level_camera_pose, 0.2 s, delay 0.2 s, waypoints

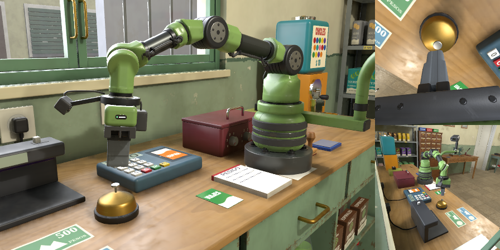R -129 199 595, -9 99 -6, -22 4 97, 0. Camera 1107, 0 22 98, 100 0 0
R468550399491599494478504597000

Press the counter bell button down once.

R467561398
